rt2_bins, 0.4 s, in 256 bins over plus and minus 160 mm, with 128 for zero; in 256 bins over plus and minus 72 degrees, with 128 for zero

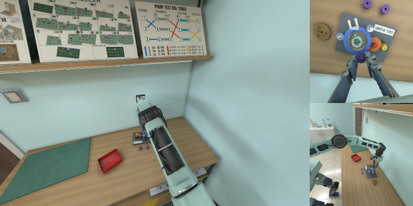R 688 195 882, 0 0 -100, -60 80 0, 23. Base. Camera 9 130 1536, 85 -5 -52, -6 -100 0

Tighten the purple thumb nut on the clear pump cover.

0 128 128 128 128 128 127 185 128 128 128
